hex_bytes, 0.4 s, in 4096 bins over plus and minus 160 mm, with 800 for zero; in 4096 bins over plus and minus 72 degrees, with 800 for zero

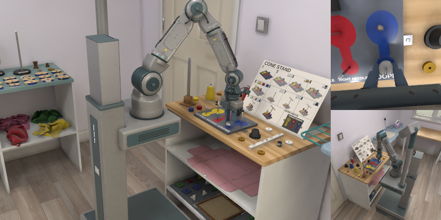R 321 722 1560, -1 100 0, 54 1 -84, 29. Base. Camera 1524, 0 39 92, 100 -1 0

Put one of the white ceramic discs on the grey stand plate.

7FF7FF887800800800FEE800800800
